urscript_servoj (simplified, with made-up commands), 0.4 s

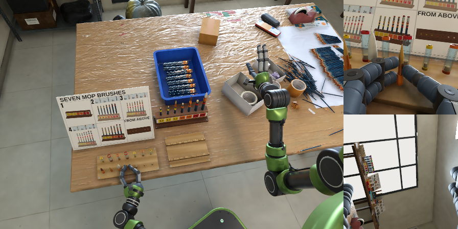R joints 25 5 131 0 -70 0, 598 -461 1160, 88 -41 26, -23 11 97, 126, tips 0 -75 146, 12 74 147, -12 74 147. L joints 23 2 67 94 -79 -22, 604 228 789, 96 -27 0, -27 -96 0, 3, tips 0 10 146, 12 -10 147, -12 -11 147. Torso joints 583. Base. Camera 195 296 1912, 41 -32 -85, -57 -82 3
right: servoj([0.4368, 0.0796, 2.2831, 0.0021, -1.2264, -0.0016])
right: rq_move(0)
right: set_thumb([0.000, -0.075, 0.146])
right: set_index([0.012, 0.074, 0.147])
right: set_middle([-0.012, 0.074, 0.147])
left: servoj([0.3933, 0.0290, 1.1662, 1.6462, -1.3776, -0.3862])
left: rq_move(248)
left: set_thumb([0.000, 0.010, 0.146])
left: set_index([0.012, -0.010, 0.147])
left: set_middle([-0.012, -0.011, 0.147])
set_torso([0.583])
set_base([0.000, 0.000, 0.0000])

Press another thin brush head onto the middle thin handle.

right: servoj([0.4369, 0.0791, 2.2832, 0.0019, -1.2253, -0.0023])
left: servoj([0.3920, -0.0122, 1.3127, 1.6257, -1.3696, -0.2792])
left: rq_move(255)
left: set_thumb([0.000, 0.003, 0.143])
left: set_index([0.012, -0.005, 0.145])
left: set_middle([-0.012, -0.004, 0.144])
set_base([0.000, 0.000, 0.0003])
